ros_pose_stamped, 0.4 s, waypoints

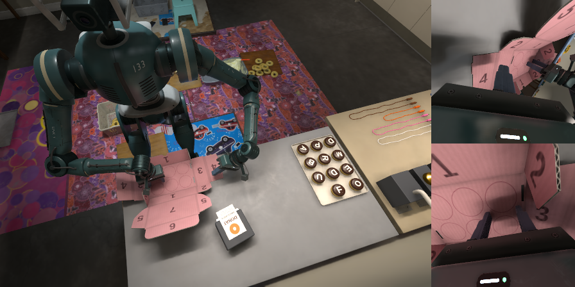R 335 -33 15, 0 0 -100, 11 -99 0, 53. L 372 241 53, 2 -71 -70, 1 -70 71, 0. Base. Camera 703 184 946, -47 9 -88, 23 97 -2
right_pose: {position: {x: 0.3349, y: -0.0334, z: 0.0147}, orientation: {x: 0.998, y: 0.057, z: 0.000, w: 0.000}}
right_gripper: {position: 0.0527}
left_pose: {position: {x: 0.3715, y: 0.2408, z: 0.0529}, orientation: {x: 0.922, y: 0.009, z: 0.006, w: 0.387}}
left_gripper: {position: 0.0000}
base: {forward: 0.0000, left: 0.0000, turn_left: 0.000}

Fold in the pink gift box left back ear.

right_pose: {position: {x: 0.3337, y: -0.0339, z: -0.0001}, orientation: {x: 0.998, y: 0.057, z: -0.004, w: 0.001}}
right_gripper: {position: 0.0541}
left_pose: {position: {x: 0.4522, y: 0.2421, z: 0.0392}, orientation: {x: 0.926, y: 0.010, z: 0.006, w: 0.377}}
base: {forward: 0.0001, left: -0.0003, turn_left: 0.000}
